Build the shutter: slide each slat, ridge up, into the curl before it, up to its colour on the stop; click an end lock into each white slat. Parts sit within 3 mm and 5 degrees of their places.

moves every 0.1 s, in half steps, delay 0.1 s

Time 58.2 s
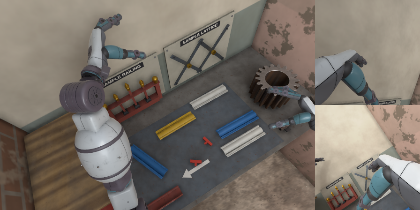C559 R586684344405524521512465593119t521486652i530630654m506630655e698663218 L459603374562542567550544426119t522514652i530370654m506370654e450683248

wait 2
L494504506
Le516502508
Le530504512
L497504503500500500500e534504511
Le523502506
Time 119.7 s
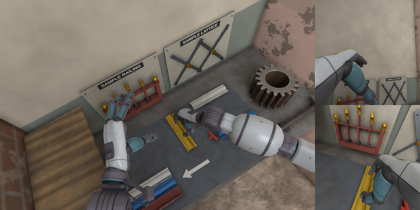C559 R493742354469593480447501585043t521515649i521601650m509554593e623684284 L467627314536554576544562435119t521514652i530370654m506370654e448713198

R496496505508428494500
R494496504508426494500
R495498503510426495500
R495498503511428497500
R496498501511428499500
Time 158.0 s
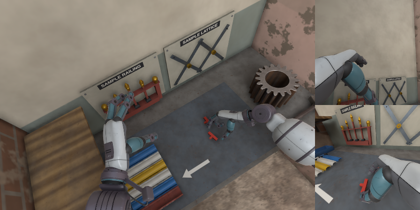C559 R539748348452578459436500577044t522514653i522601655m509555593e645697257 L467627314536554576544562435119t521514652i530370654m506370654e448713198

hold
hold
R495510496
R490518492
R489520490
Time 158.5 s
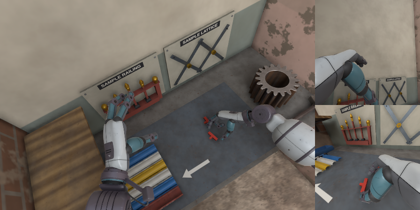C559 R539750347452578459436500577044t522514653i522602655m509555593e645697257 L467627314536554576544562435119t521514652i530370654m506370654e448713198

R492516493t500502500i500498500
R494514494t500505500i500495500
R494512494
R495506496t500505500i500495500
Rt499504500i500496500
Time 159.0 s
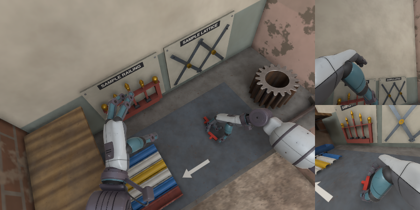C559 R537753346452578459436500577038t522518653i522597655m509555593e643699255 L467627314536554576544562435119t521514652i530370654m506370654e448713198

Rt499504500
Rt499501500i500499500
Rt499504499i500495499m500500498
Rt499506499i500494499m500499496
R500500500t499507499i500493499
R500482500m500500496
R495464496t500507500m500500496
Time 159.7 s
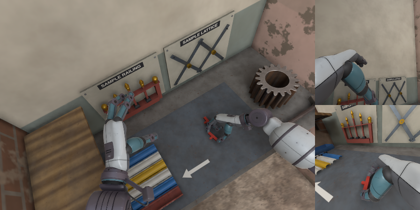C559 R536753345452578459436501577034t522519653i521594654m509554590e643699255 L467627314536554576544562435119t521514652i530370654m506370654e448713198

R470458477500504500500m500500496e514494496
R440472452500506500500m500500496e507506485
R416488430500508500500
R405494424500510500500m500500496
R400498420499510502500
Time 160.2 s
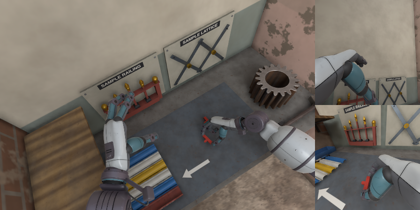C559 R526746337451578461439501579034t522520653i521594654m509554584e644700253 L467627314536554576544562435119t521514652i530370654m506370654e448713198

R400500420499510502500
R401500418500510500500m500501498
R400500420502510501500
R405500424502510501500
R414504429500508500500
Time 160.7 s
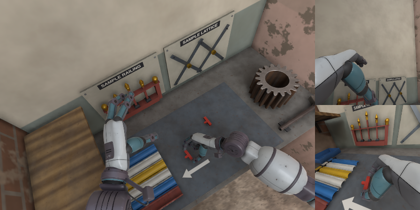C559 R500746317447578466446500584034t522520653i521594654m509555579e633710243 L467627314536554576544562435119t521514652i530370654m506370654e448713198

R436516447500506500500
R456532466500504500500
R480540483
R492530493
R500518500
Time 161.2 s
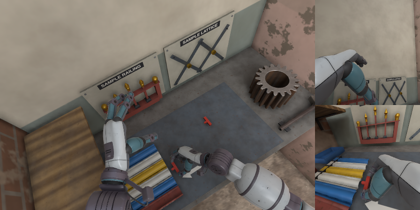C559 R484751305445578469451500587034t522520653i521594654m509555579e622717234 L467627314536554576544562435119t521514652i530370654m506370654e448713198

hold
hold
hold
R496502499
R491502495500498500500
R486502491
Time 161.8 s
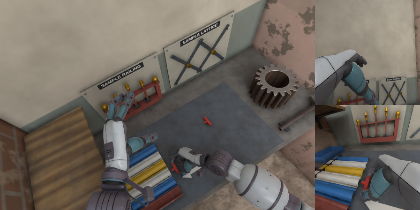C559 R484753305445578469451501587034t523520653i521594654m509555579e621718234 L467627314536554576544562435119t521514652i530370654m506370654e448713198

R484502490
R486502491
R485502493t499505499i500496500
R489502494t500502500i500498500
R493502496t500499500i500501500
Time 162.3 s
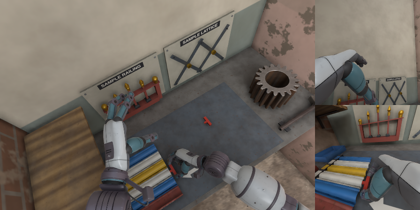C559 R481753303446578468450501587034t522520653i521594654m509555579e619718233 L467627314536554576544562435119t521514652i530370654m506370654e448713198

R497502497
Rt500499500i500501500
Rt500499500i500501500
Rt500496500i500503500
Rt499492500i500508500m500499504
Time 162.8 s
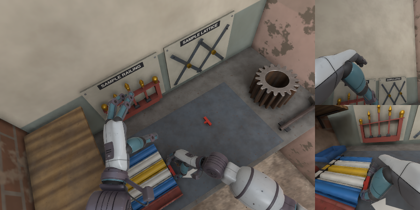C559 R480753302446578468450500587037t523518653i521596654m509555579e618719233 L467627314536554576544562435119t521514652i530370654m506370654e448713198

Rt499488500i500513500m500500507
Rt498489500i500513500m500500507
Rt498492499i500509500m500500508
R503500503t498496499m500500506
R521498511t499500500i500499500m500500505
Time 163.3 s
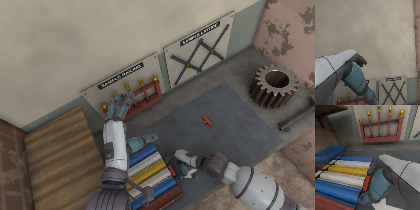C559 R480753302446578468450501587057t522505653i522611654m509554589e618719233 L467627314536554576544562435119t521514652i530370654m506370654e448713198

R542496514500498500500t500507500i500493500m500500501
R555494487494488498500t500509501i500491501m500500496
R552492452489478496500t500508500i500493500
R529496446491480497500t500499500i500501500m500500502
R499500458494488498500
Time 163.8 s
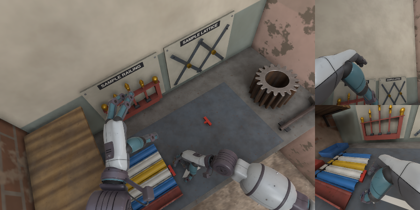C559 R491752298451577460442505581045t521513653i522603655m509554588e628715236 L467627314536554576544562435119t521514652i530370654m506370654e448713198

R482504471
R481500481
R480500483i501501500
R477502480497498501500
Ri502501500
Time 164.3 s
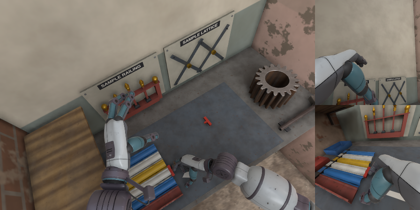C559 R489752293452577459441507581050t522509653i520606654m509554593e629715234 L468627315536554576544562435119t521514652i530370654m506370654e448713198

R480502483
Ri503501501
hold
R484502486
R499500497i504501501
R516494514t500502500i503498501
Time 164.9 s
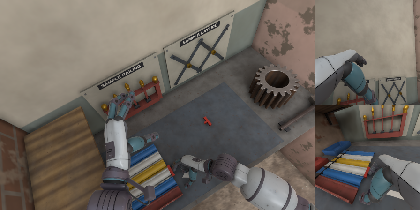C559 R489752293451577459443507582051t522509653i520606654m509554593e628716233 L468627314536554576544562435119t521514652i530370654m506370654e448713198

R522464528t500505500i502496500
R528438541499496502500
R542446569501500503500i499497500
R561478596501504503500t500503500i500498500
R569494616501506503500t499500500i499499500
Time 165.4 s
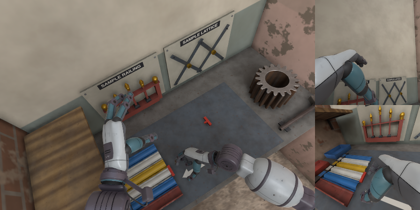C559 R495743301451577458441506580045t522514653i522603655m509554593e633711241 L467626314536554576544562435119t521514652i530370654m506370654e448713198

R568500618502506501500t500502500i500498500
R568500620504508501500t500499500i499500500
R569502616504508501500
R571500616504508501500t500499500
R571498616504508501500
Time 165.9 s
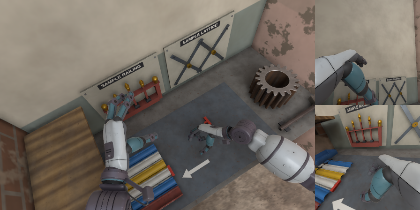C559 R513742332448576462445504584043t522515653i521601655m509554593e639704252 L467627314536554576544562435119t521514652i530370654m506370654e448713198

R569500616502508501500
R566502613502506501500
R560504604504506501500
R551512587504506501500
R534528556
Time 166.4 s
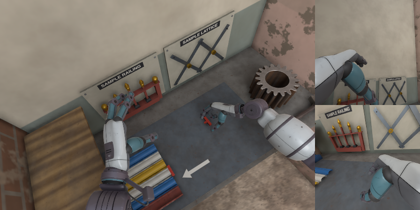C559 R531742361444576467450501587043t522514653i521602655m509554593e638697263 L467627314536554576544562435119t521514652i530370654m506370654e448713198

R519540532
R507532511501502498500
R501512503
hold
hold
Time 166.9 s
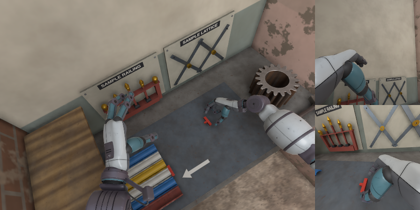C559 R536749370444576469452501588043t522514653i521602655m509554593e634697265 L467627314536554576544562435119t521514652i530370654m506370654e448713198

hold
hold
R494510498
R489518496
R487520494500498500500
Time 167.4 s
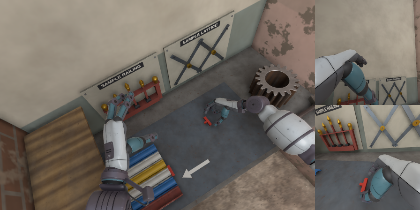C559 R535750369444577469452501588043t522514653i521602655m509554593e634697265 L467627314536554576544562435119t521514652i530370654m506370654e448713198

R489516494t500502500i501498500
R493512496t500505500i501495500
R493512496i500495500
Rt500504500i500495500
R498504499t500504500i500495500
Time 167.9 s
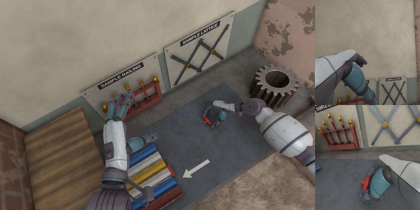C559 R533753368444577468451500587037t522518653i521597655m509554593e631698265 L467627314536554576544562435119t521514652i530370654m506370654e448713198

hold
Rt499500500i500498500
Rt499504499i500495499m500500498
Rt499506499i500493499m500499496
R501500498
R499480497t499507499i501493499m500500496
R492460493m500500496
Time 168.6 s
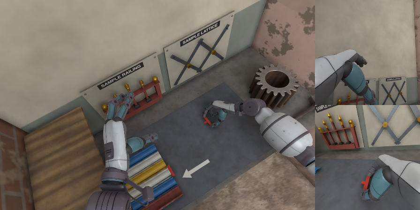C559 R533753368444577468451501587034t522520653i521594655m509554589e631699265 L467627314536554576544562435119t521514652i530370654m506370654e448713198

R462458475
R428474451t501507500m500500496
R399490430
R390494425m500500496
R387500422
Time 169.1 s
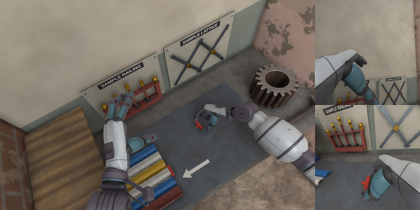C559 R517746357444577468451501587034t522519653i522593654m509554583e631700262 L467627314536554576544562435119t521514652i530370654m506370654e448713198

R387500422m500501498
R387500422
R387500422
R392500426
R399504430
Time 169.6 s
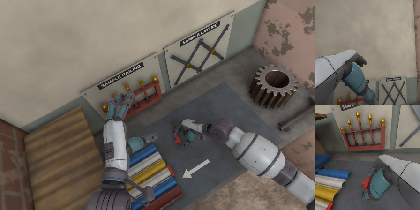C559 R488746337444577468451500587034t522520653i522593654m509555580e618708256 L467627314536554576544562435119t521514652i530370654m506370654e448713198

R421516446
R444532460
R473538480
R491532495
R501518503
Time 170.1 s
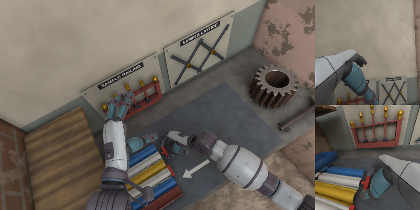C559 R472752327444577468451500587034t522520653i522593654m509555580e606713250 L467627314536554576544562435119t521514652i530370654m506370654e448713198

hold
R501502498
hold
hold
R494502500502496501500
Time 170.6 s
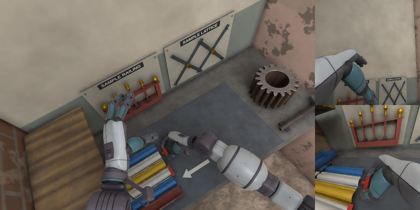C559 R472753327444577468451501587034t522520653i522594654m509555580e605714250 L467627314536554576544562435119t521514652i530370654m506370654e448713198

R488502498502494501500
R485502495
R484502492500498500500
R484502490
R485502493t499505500i500495500
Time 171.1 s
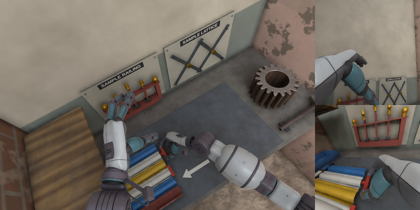C559 R469753326445577467448500586034t523520653i522594654m509555580e604713251 L467627314536554576544562435119t521514652i530370654m506370654e448713198

R489502494t500502500i500498500
R491502495t500499500i500501500
hold
Rt500499500i500501500
Rt500499500i500501500
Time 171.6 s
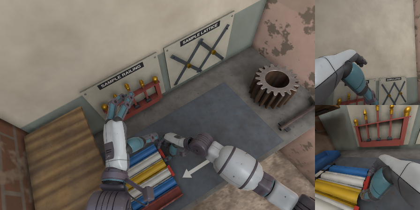C559 R467753324445577467448500586037t523518654i522595654m509555580e602713251 L467627314536554576544562435119t521514652i530370654m506370654e448713198

Rt500497500i500503500
Rt499493500i500508500m500499504
Rt498488500i500513500m500500507
Rt498488499i500513500m500499509
Rt497491499i500510500m500500507
R503500503i500501500m500500505
R521498511t498500500m500501503
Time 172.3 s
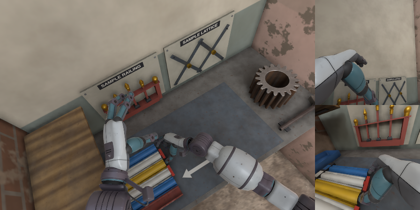C559 R467754324445577467448500586056t523506653i522611655m509554590e602714251 L467627314536554576544562435119t521514652i530370654m506370654e448713198

R542496514498498499500t499504500i500499500
R553494486495490496500t500509500i500496500m500500499
R552492452491482495500t500510500i500494500m500499496
R528496442491482495500t500508500i500493500
R500500456t500497500i500501500m500500502
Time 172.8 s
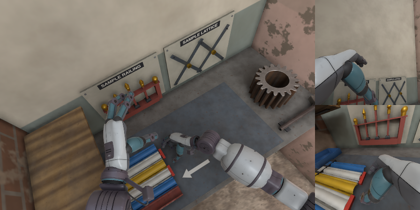C559 R477752321449577461443504582048t521512653i522606655m509554591e611712252 L467627314537554576544562435119t521514652i530370654m506370654e448713198

R482502473496494499500i500503500
R481502481
R480502483498498499500
R477502480
R477502480
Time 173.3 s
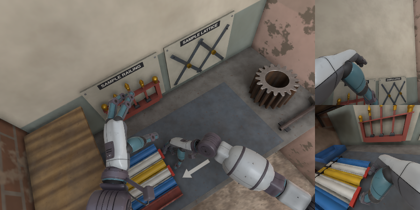C559 R477752315452577458441507580050t522510653i520605654m509554593e612712251 L468627315537554576544562435119t521514652i530370654m506370654e448713198

Ri502502500
Ri503502501
hold
R484502486
R498502499
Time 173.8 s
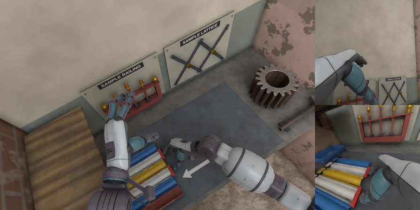C559 R477752315451577459443507582050t521509653i520606654m509554593e612713250 L468627314536554576544562435119t521514652i530370654m506370654e448713198

R518496515i504502501
R544472527
R569446534t500498500i501502500
R592428527500494500500t500494500i498504499
R608424517500490500500t500491500i498507499
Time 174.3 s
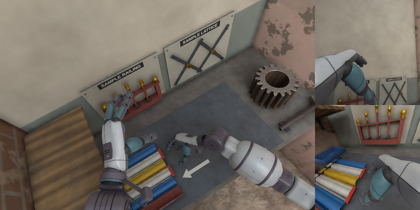C559 R487745320452577457440507580053t521508653i523609655m509554593e618710253 L466627314536554576544562435119t521514652i530370654m506370654e448713198

R613424508499488502500t500489500i499509499e602454517
R613428502497488501500t500491500i500508500e599450512
R605434501498490499500i500505500
R592440501498490499500
R574454499498492499500
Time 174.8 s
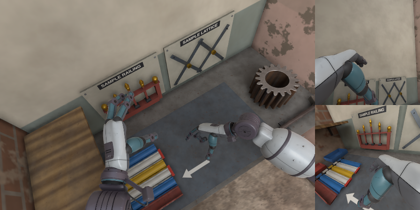C559 R515726321456577454433506574072t521495653i522621654m509554593e643699256 L467626314537554576544562435119t521514652i530370654m506370654e448713198

R557466500498494499500
R532480500
hold
R500500500497498501500
hold
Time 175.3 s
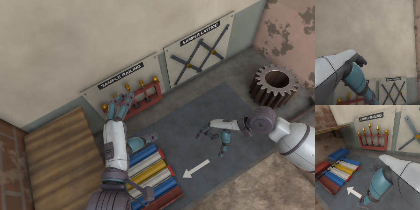C559 R525720321458577452431507572072t521495653i522621654m509554593e653693256 L467627314536554576544562435119t521514652i530370654m506370654e448713198

hold
hold
hold
hold
hold
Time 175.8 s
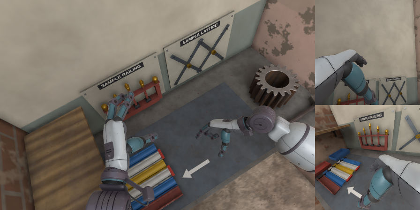C559 R525720321458576451430507571072t521495653i522621654m509554593e652693256 L467627314536554576544562435119t521514652i530370654m506370654e448713198

hold
hold
hold
hold
hold
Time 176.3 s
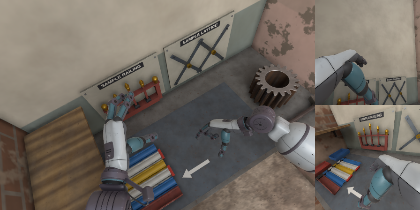C559 R525720321458576451430507571072t521495653i522621654m509554593e652693256 L467627314536554576544562435119t521514652i530370654m506370654e448713198

done
